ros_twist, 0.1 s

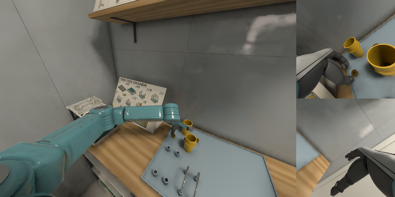R 522 -375 232, 33 -11 -94, 95 2 33, 96, tips 15 -12 123, 24 105 124, 6 106 125. L 611 155 63, 0 0 -100, -99 -16 0, 36, tips 15 -21 125, 24 -72 125, 7 -72 125. Base. Head 34 29. Camera 186 50 508, 73 48 -49, 55 -83 0

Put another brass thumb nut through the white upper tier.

right_twist: {linear: {x: 0.000, y: 0.000, z: 0.000}, angular: {x: 0.00, y: 0.00, z: 0.00}}
right_gripper: {position: 0.096}
right_thumb: {thumb_x: 0.000, thumb_y: 0.000, thumb_z: 0.000}
right_index: {index_x: 0.000, index_y: 0.000, index_z: 0.000}
right_middle: {middle_x: 0.000, middle_y: 0.000, middle_z: 0.000}
left_twist: {linear: {x: 0.001, y: -0.011, z: -0.020}, angular: {x: 0.00, y: 0.00, z: 0.00}}
left_gripper: {position: 0.036}
left_thumb: {thumb_x: 0.000, thumb_y: 0.000, thumb_z: 0.000}
left_index: {index_x: 0.000, index_y: 0.000, index_z: 0.000}
left_middle: {middle_x: 0.000, middle_y: 0.000, middle_z: 0.000}
cmd_vel: {linear: {x: 0.000, y: 0.000}, angular: {z: 0.00}}
head: {pan: 0.00, tilt: 0.00}
